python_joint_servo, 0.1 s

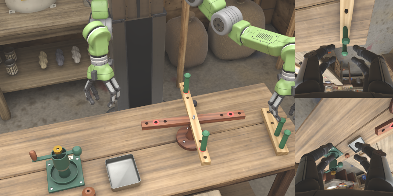R joints 11 -28 44 113 126 140 63, 424 -259 1002, 34 -6 -94, 58 80 16, 55, tips 19 -35 146, 18 36 147, -18 35 146, -18 -35 147. L joints 23 13 46 45 158 105 24, 633 386 957, 35 -6 -94, 18 98 1, 44, tips 18 30 146, 18 -30 147, -18 -30 147, -18 30 147. Torso joints 787. Base. Camera 1383 -349 2003, -67 18 -72, 26 97 0
right.servo_j([0.187, -0.490, 0.769, 1.977, 2.203, 2.452, 1.092])
right.gripper.move(0.055)
right.move_thumb(0.019, -0.035, 0.146)
right.move_index(0.018, 0.036, 0.147)
right.move_middle(-0.018, 0.035, 0.146)
right.move_ring(-0.018, -0.035, 0.147)
left.servo_j([0.409, 0.226, 0.804, 0.790, 2.757, 1.828, 0.418])
left.gripper.move(0.044)
left.move_thumb(0.018, 0.030, 0.146)
left.move_index(0.018, -0.030, 0.147)
left.move_middle(-0.018, -0.030, 0.147)
left.move_ring(-0.018, 0.030, 0.147)
torso.move(0.787)
base.move(0.000, 0.000, 0.000)

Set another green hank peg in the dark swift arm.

right.servo_j([0.188, -0.492, 0.770, 1.978, 2.203, 2.452, 1.091])
right.move_thumb(0.019, -0.036, 0.146)
right.move_middle(-0.018, 0.036, 0.146)
right.move_ring(-0.018, -0.036, 0.147)
left.servo_j([0.417, 0.248, 0.731, 0.777, 2.813, 1.732, 0.449])
left.gripper.move(0.043)
left.move_thumb(0.018, 0.029, 0.146)
left.move_index(0.018, -0.030, 0.146)
left.move_middle(-0.018, -0.030, 0.146)
left.move_ring(-0.018, 0.030, 0.146)
